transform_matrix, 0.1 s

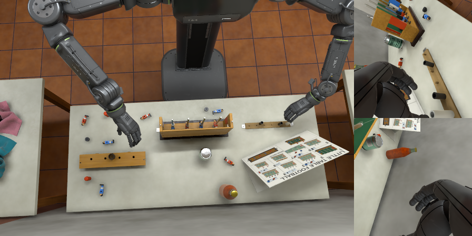R 503 -318 988, 50 -28 -82, 50 87 0, 51, tips 12 8 104, 18 71 105, 3 71 105, -10 71 103, -23 73 92. L 402 405 753, 36 7 -93, -24 97 -2, 42, tips 13 -12 104, 18 -66 105, 3 -67 106, -11 -67 102, -23 -69 92. Base. Camera 649 -140 1946, -21 1 -98, 5 100 0
right matrix: -0.711 0.500 0.495 0.503 0.413 0.866 -0.282 -0.318 -0.570 0.004 -0.822 0.988; gripper: 0.051; thumb: 0.012 0.008 0.104; index: 0.018 0.071 0.105; middle: 0.003 0.071 0.105; ring: -0.010 0.071 0.103; little: -0.023 0.073 0.092
left matrix: -0.902 -0.243 0.358 0.402 -0.235 0.970 0.067 0.405 -0.363 -0.024 -0.931 0.753; gripper: 0.042; thumb: 0.013 -0.012 0.104; index: 0.018 -0.066 0.105; middle: 0.003 -0.067 0.106; ring: -0.011 -0.067 0.102; little: -0.023 -0.069 0.092
base: 0.000 0.000 0.000

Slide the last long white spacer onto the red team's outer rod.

right matrix: -0.710 0.500 0.496 0.503 0.413 0.866 -0.281 -0.318 -0.570 0.005 -0.822 0.988; thumb: 0.013 0.007 0.104
left matrix: -0.909 -0.254 0.330 0.407 -0.240 0.967 0.083 0.412 -0.340 -0.004 -0.940 0.745; gripper: 0.043; thumb: 0.013 -0.011 0.104; middle: 0.003 -0.068 0.105
